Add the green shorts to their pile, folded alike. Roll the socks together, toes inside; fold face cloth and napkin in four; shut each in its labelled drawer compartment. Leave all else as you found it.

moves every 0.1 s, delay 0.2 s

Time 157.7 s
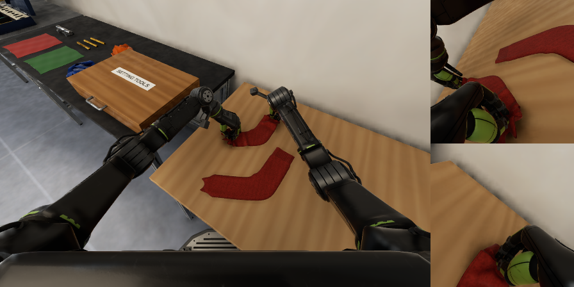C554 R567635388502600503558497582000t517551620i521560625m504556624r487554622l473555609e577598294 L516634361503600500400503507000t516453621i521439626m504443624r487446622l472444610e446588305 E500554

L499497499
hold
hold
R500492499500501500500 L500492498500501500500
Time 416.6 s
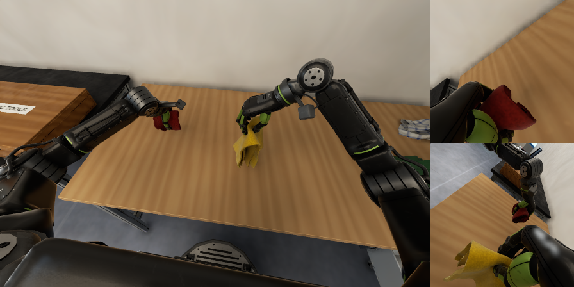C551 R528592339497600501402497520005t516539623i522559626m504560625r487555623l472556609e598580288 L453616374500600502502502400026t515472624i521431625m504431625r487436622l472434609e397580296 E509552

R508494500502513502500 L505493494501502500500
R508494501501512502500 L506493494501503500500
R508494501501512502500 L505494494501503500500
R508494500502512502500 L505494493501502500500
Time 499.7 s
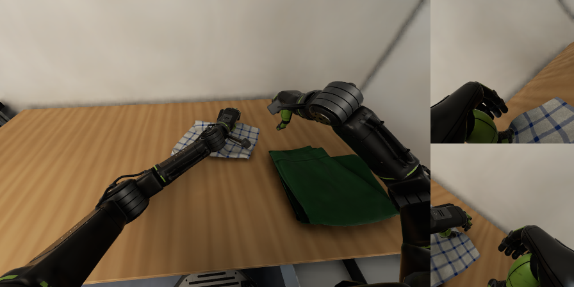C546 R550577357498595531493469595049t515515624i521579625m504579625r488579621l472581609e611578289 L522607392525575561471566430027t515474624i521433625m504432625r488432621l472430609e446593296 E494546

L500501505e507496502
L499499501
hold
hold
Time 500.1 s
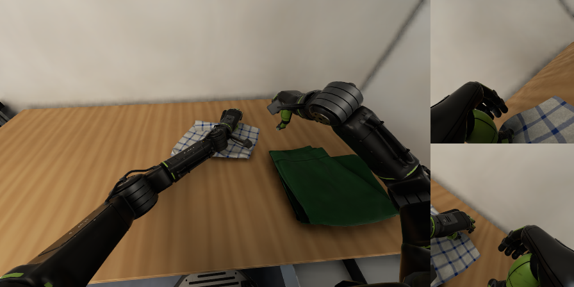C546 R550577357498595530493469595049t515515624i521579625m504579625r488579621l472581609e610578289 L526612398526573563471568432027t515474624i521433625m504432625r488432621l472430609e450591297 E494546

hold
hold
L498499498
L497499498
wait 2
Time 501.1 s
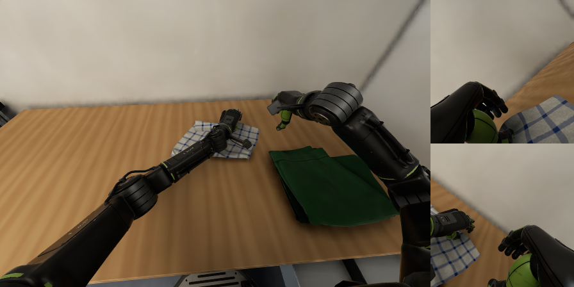C546 R550577357498595531493469595049t515515624i521579625m504579625r488579621l472581609e611578289 L525612398526573563472568432027t515474624i521433625m504432625r488432621l472430609e450591297 E494546

L492498507500498500500e501493504
L490498505500497500500e499495503
L489498503501497500500e496497502
L487498501501497500500e493498502
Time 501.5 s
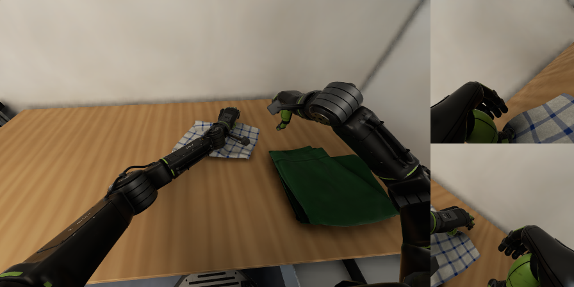C546 R550577357498595531493469595049t515515624i521579625m504579625r488579621l472581609e611578289 L523612401525573563473568432027t515474624i521433625m504432625r488432621l472430609e450588299 E494546

L487498500500497500500e492498501
L487499499500497500500e492499501
L487499499500497500500
L487499498500497500500
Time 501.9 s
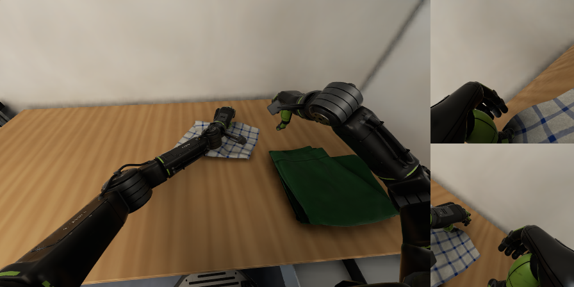C546 R550577357498595531493469595049t515515624i521579625m504579625r488579621l472581609e611578289 L518611402522573565476568431027t515474624i521433625m504432625r488432621l472430609e447587300 E494546

L488499498500497500500
L488499498500497500500
L487498498500496500500
L488498498500497499500
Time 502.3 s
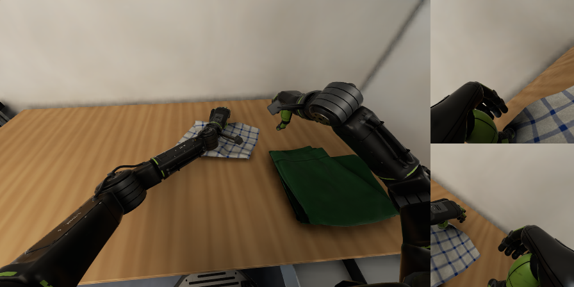C546 R550577357498595531493469595049t515515624i521579625m504579625r488579621l472581609e611578289 L512612402518573566479568430027t515474624i521433625m504432625r488432621l472430609e443588299 E494546

L487499498500497500500
L489499498500497500500
L490499498
L492499498500499500500
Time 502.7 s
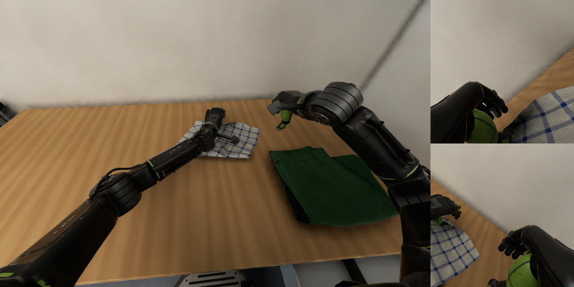C546 R550577357498595531493469595049t515515624i521579625m504579625r488579621l472581609e611578289 L507611401516573566483568429027t515474624i521433625m504432625r488432621l472430609e440590298 E494546

L494499499500499500500
hold
L499498499
hold
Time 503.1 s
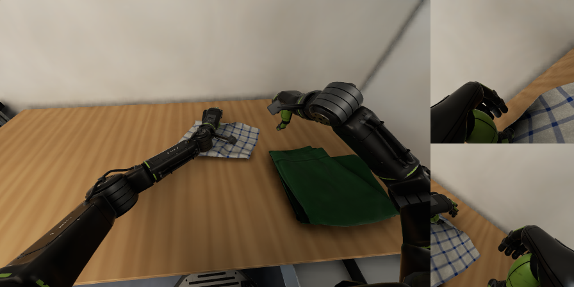C546 R550577357498595531493469595049t515515624i521579625m504579625r488579621l472581609e611578289 L504612401514573567485568428027t515474624i521433625m504432625r488432621l472430609e438590298 E494546

hold
L497498499500499500500
L494498500500498500500
L491499500501497500500
L489499500501496500500
L488499500500496500500
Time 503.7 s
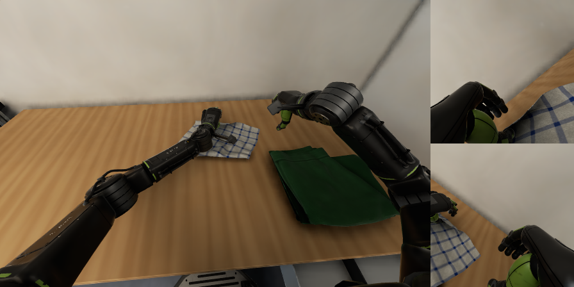C546 R550577357498595530493469595049t515515624i521579625m504579625r488579621l472581609e611578289 L503611401513573567486568428027t515474624i521433625m504432625r488432621l472430609e437590297 E494546

L488499500500496500500
L488499499500496500500
L488499498500496500500
L488499498500497500500e495499500
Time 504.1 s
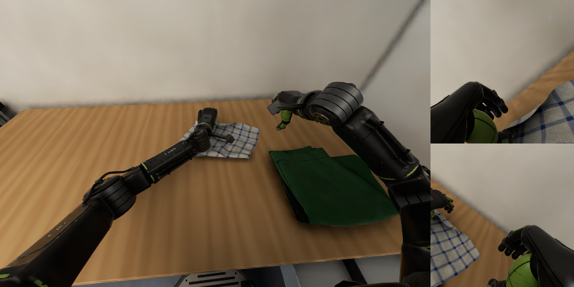C546 R550577357498595531493469595049t515515624i521579625m504579625r488579621l472581609e611578289 L499611402509573568489568428027t515474624i521433625m504432625r488432621l472430609e436591297 E494546

L488499499500496500500e495498500
L488498499500496500500
L489499498500497500500
L490499498500497500500
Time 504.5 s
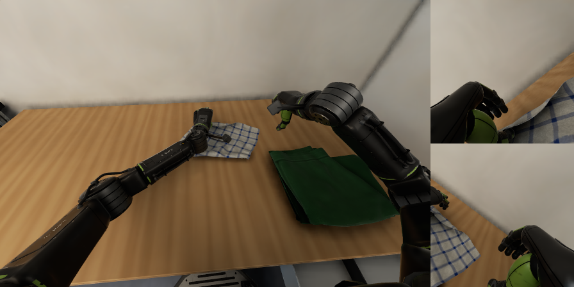C546 R550577357498595531493469595049t515515624i521579625m504579625r488579621l472581609e611578289 L493612401505573568494568427027t515474624i521433625m504432625r488432621l472430609e434592296 E494546

L491498499500497500500
L492498499500497500500
L494499499
hold
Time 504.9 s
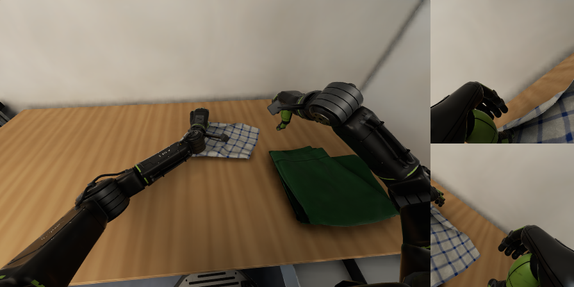C546 R550577357498595530493469595049t515515624i521579625m504579625r488579621l472581609e611578289 L489612401502573568497568427027t515474624i521433625m504432625r488432621l472430609e432592295 E494546

hold
hold
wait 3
L494498500501498500500
L488498501501496500500
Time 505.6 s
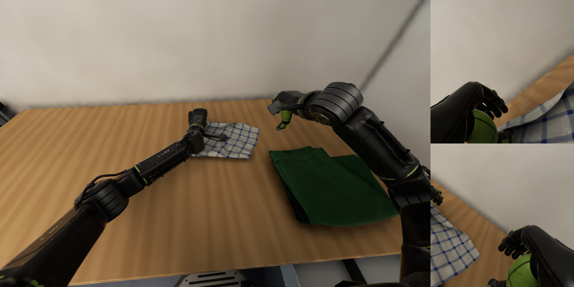C546 R550577357498595531493469595049t515515624i521579625m504579625r488579621l472581609e611578289 L487612401501573568499568427027t515474624i521433625m504432625r488432621l472430609e432592295 E494546

L486499502500495499500
L487499502500496500500
L492499500500497500500
hold
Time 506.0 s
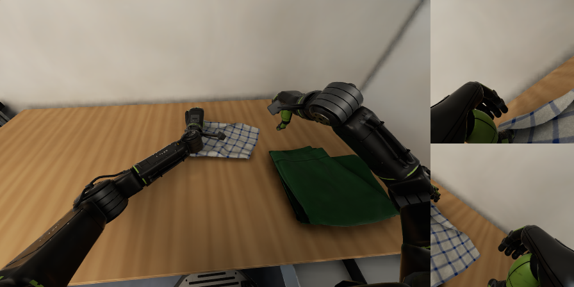C546 R550577357498595531493469595049t515515624i521579625m504579625r488579621l472581609e611578289 L483611402497573568503568427027t515474624i521433625m504432625r488432621l472430609e431593295 E494546

L500499499500500500500
hold
hold
L499499498r500503500l500503500
Lt500493498i500503499m500502499r500506500l500506500
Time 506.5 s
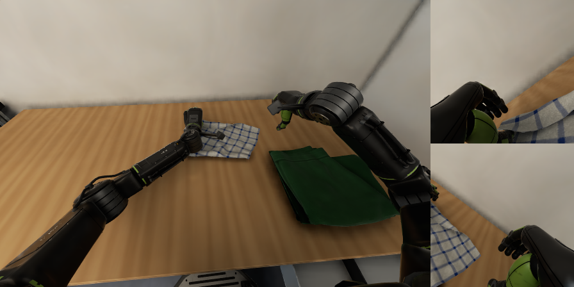C546 R550577357498595531493469595049t515515624i521579625m504579625r488579621l472581609e611578289 L482612402496573568504568427027t515474624i521433625m504432625r488432621l472430609e431593295 E494546

L499500497t500495500i500504500m500505500r500504500l500504500
L500501497t500493498i500504499m500502499r500503500l500503500
L500501497t500499501i500503500m500503500r500502500l500502500
Lt500498500i500504500m500505500r500504500l500506500
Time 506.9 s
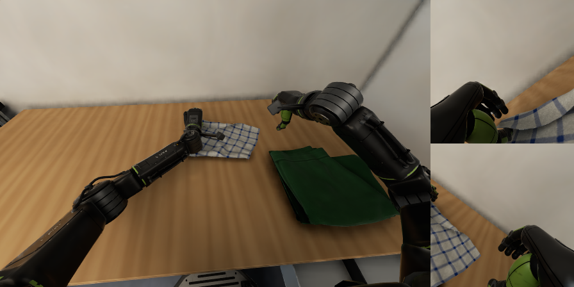C546 R550577357498595531493469595049t515515624i521579625m504579625r488579621l472581609e611578289 L481612402496573568504568427020t515470623i521435625m504434625r488437621l472435609e431593294 E494546

L499500497t500500501i500502501m500504501r500504500l500506500
L499500497t500497500i500503500m500504500r500505500l500506500
L499500497i500504500m500505500r500505500l500506500
L499500498t500496500i500505500m500505500r500505500l500506500
